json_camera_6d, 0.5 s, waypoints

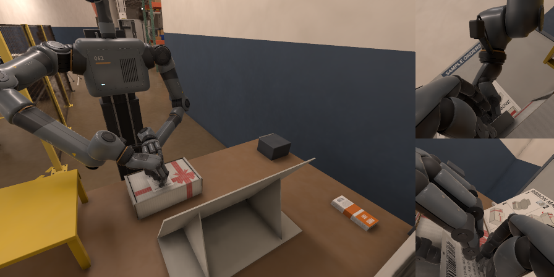R -170 147 689, 26 83 49, 97 -24 -10, 0, tips 16 46 121, 24 52 125, 6 51 124, -13 51 121. L -210 104 736, 38 84 -39, -17 48 86, 26, tips 17 -35 126, 26 -77 125, 6 -77 127, -15 -79 121. Base. Camera 563, 2 -87 -50
{"right": {"position": [-0.170, 0.147, 0.689], "rotation": [-0.034, -0.497, 0.867, 0.966, -0.240, -0.099], "gripper": 0.000, "thumb": [0.016, 0.046, 0.121], "index": [0.024, 0.052, 0.125], "middle": [0.006, 0.051, 0.124], "ring": [-0.013, 0.051, 0.121]}, "left": {"position": [-0.210, 0.104, 0.736], "rotation": [-0.907, 0.261, -0.330, -0.174, 0.482, 0.859], "gripper": 0.026, "thumb": [0.017, -0.035, 0.126], "index": [0.026, -0.077, 0.125], "middle": [0.006, -0.077, 0.127], "ring": [-0.015, -0.079, 0.121]}, "base": [0.000, 0.000, 0.000]}

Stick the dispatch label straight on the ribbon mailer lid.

{"right": {"position": [-0.171, 0.156, 0.694], "rotation": [-0.033, -0.502, 0.864, 0.968, -0.232, -0.098], "gripper": 0.000, "thumb": [0.019, 0.062, 0.114], "index": [0.023, 0.038, 0.119], "middle": [0.006, 0.044, 0.121], "ring": [-0.013, 0.052, 0.121]}, "left": {"position": [-0.214, 0.099, 0.742], "rotation": [-0.910, 0.254, -0.328, -0.173, 0.486, 0.857], "gripper": 0.022, "thumb": [0.018, -0.038, 0.125], "index": [0.027, -0.077, 0.125], "middle": [0.006, -0.077, 0.128], "ring": [-0.015, -0.080, 0.121]}, "base": [0.000, 0.000, 0.000]}
